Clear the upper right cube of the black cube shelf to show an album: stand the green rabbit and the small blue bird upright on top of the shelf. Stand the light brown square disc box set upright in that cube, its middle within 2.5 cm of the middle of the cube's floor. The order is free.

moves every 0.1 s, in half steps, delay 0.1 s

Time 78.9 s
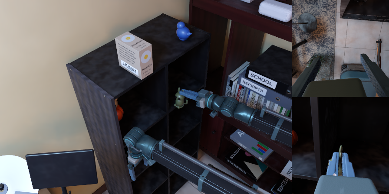C544 R532724487427520565567500575006e599711430 L479774412500600500559500581080e500711398

R506496494
hold
hold
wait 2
R503494499 L501496498
R503488499e500494500 L501490498e499494502
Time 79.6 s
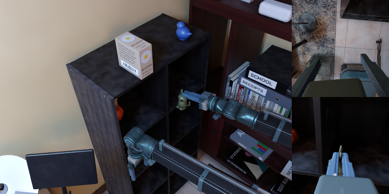C544 R534724486427520566567500574006e599711429 L479774412500600500559500581080e500711398

R503480499e500484500 L501480498e499484502
R503472499e500476500 L503472499e499476502
R503464499e500468500 L503464499e499468502
R501456498e500462500 L502458501e499462502
R501450498e500458500 L500450500e499458502
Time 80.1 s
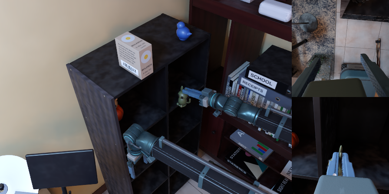C544 R534717486427520566567500574006e599704430 L479767412500600500559500581080e500704398

R501442498e500456500 L501444498e499456502
R503440499e501456498 L501440498e500456500
R503444499e500458500 L503440499e500458500
R503446499e500458500 L503440499e500458500
R503448499e500456500 L503440499e499456502
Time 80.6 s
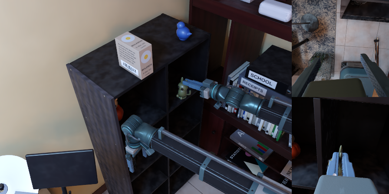C544 R533703486427518566567500574006e600692429 L479755412500600500559500581080e500692398

R503446499e500458500 L501438498e499458502
R503446499e500458500 L501438498e499458502
R503448499e500458500 L501440498e499458502
R503446499e500456500 L503438499e499456502
R501446498e500458500 L503438499e499458502
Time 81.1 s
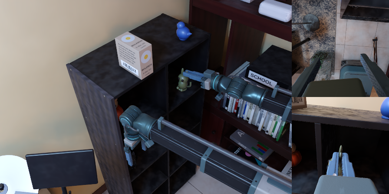C544 R534691486427518566567500574006e600679429 L479742412500600500559500581080e500679398

R501446498e498456499 L503438499e499456502
R503446499e500456500 L501438498e499456502
R504446498e500456500 L501438498e499456502
R504446498e500458500 L501438498e499458502
R501446498e500456500 L503438499e499456502
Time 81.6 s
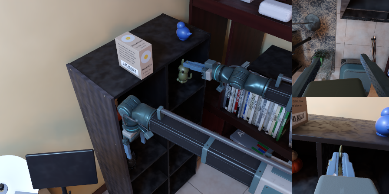C544 R534678486427518566567500574006e600667429 L479730412500600500559500581080e500667398

R501448498e497458501 L503440499e499458502
R503450499e499456502 L503440499e499456502
R503448499e500458500 L503440499e499458502
R503446499e500456500 L501438498e499456502
R503446499e500456500 L501440498e499456502
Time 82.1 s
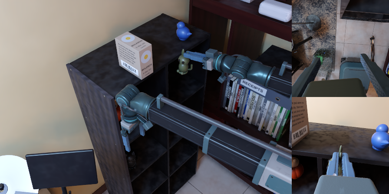C544 R533666486427518566567500574006e600654429 L479717412500600500559500581080e500654398

R503446499e500456500 L501438498e499456502
R503448499e500458500 L503440499e499458502
R503448499e500456500 L503440499e499456502
R503450499e500458500 L503442499e499458502
R504452498e498456499 L503446499e499456502
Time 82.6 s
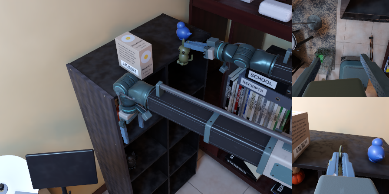C544 R533654486427519566567500574006e600642430 L479705412500600500559500581080e500642398

R504460498498500499500e497458501 L503454499e499458502
R501468498e497468501 L501464498e499468502
R501480498e497482501 L501478498e499482502
R503488499e500492500 Le499492502
R503494499
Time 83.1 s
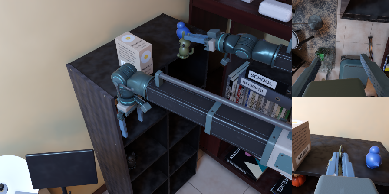C544 R533647486427520566567500574006e599634429 L479697412500600500559500581080e500634398

L503496499
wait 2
R476496514
R449498533500500500500
R424500549499500497500
R415502553
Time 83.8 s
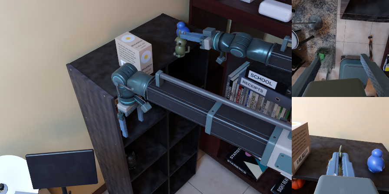C544 R526647491427520566567500574006e589634436 L479697412500600500559500581080e500634398

R421506549498500496500
R436512539494500494500
R464518523492500493500
R489518507493500492500
R503510499496500495500
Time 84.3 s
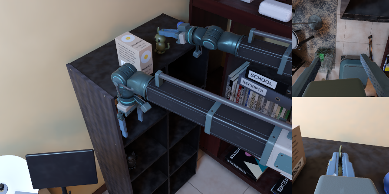C544 R509652502429527565567500574006e574634446 L479698412500600500559500581080e500634398

hold
hold
hold
R503498499498500499519
hold
hold
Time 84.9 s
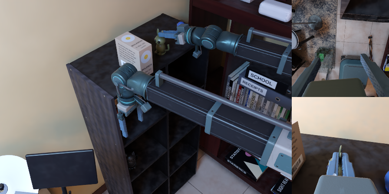C544 R509653502429529564567500574006e574634447 L479697412500600500559500581080e500634398

hold
hold
R501496498
R506496494500500500540
R524498479500500500540
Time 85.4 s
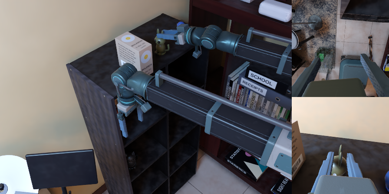C544 R509653502429529564567500574038e574634446 L479697412500600500559500581080e500634398

R544498459499500497540
R555500437499500497527
R548502419
R512510415496502495500
R471518414492502493500
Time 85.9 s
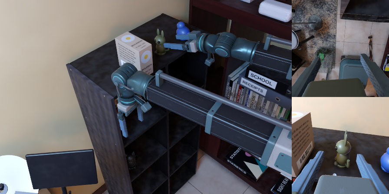C544 R518655484430532564568500574080e583634430 L479697412500600500559500581080e500634398

R447522415492502491500
R443522414492504491500
R448520417492504493500
R453518425492502493500
R464514442494500494500
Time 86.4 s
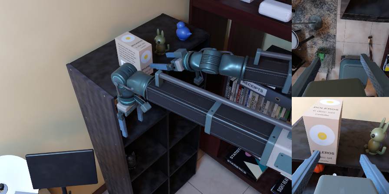C544 R503661462435542563570500572080e568634413 L479697412500600500559500581080e500634398

R477508459496500495500
R491502479
R500498493
R503496499500500500500
hold
hold
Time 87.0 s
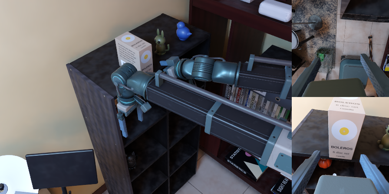C544 R500662456436544563570500571080e564634408 L479697412500600500559500581080e500634398

hold
hold
hold
R503498502
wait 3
R486494520
R468492539501500503500
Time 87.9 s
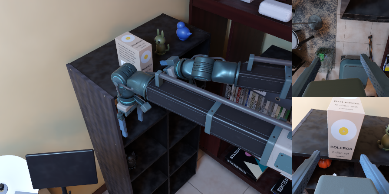C544 R500663457436545563570500571080e563634410 L479697412500600500559500581080e500634398

R451494553
R445496556
R446496554
R452496548
R464496539
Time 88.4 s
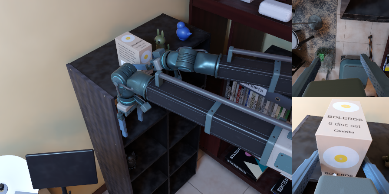C544 R485662472436544563570500571080e548634423 L479697412500600500559500581080e500634398

R474494529
R489494515
hold
R504496498
R502496497500500500460
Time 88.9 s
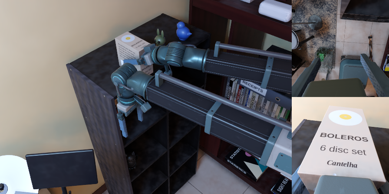C544 R480662477436544563570500571080e544634427 L479697412500600500559500581080e500634398

R501496498500500500460
R503496499500500500460
hold
hold
R503496499500500500460
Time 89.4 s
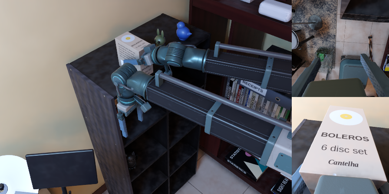C544 R480662477436544563570500571066e544634427 L479697412500600500559500581080e500634398

R501496498500500500490
R503496499500500500490
R503492499501500503490
R505476496507500508500
R507460495513500514500
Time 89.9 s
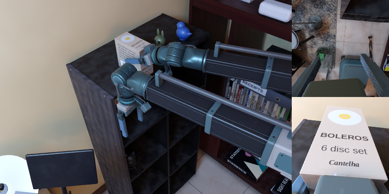C544 R480662477436543563570500571065e545634427 L479697412500600500559500581080e500634398

R507468495510500510500
R506482497
hold
R503494499
L503496499
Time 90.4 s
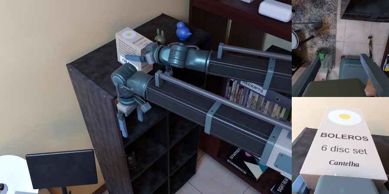C544 R481657476434536566570500571065e546634425 L479697412500600500559500581080e500634398

hold
hold
R524494479
R547494458
R569492443
R581492443
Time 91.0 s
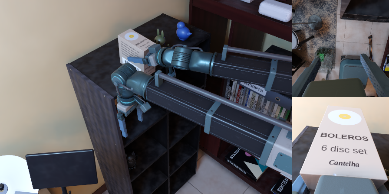C544 R487657471434536566570500571065e555634418 L479697412500600500559500581080e500634398

R590494464
R595496492
R598496522
R595494540
R590494552502502501500
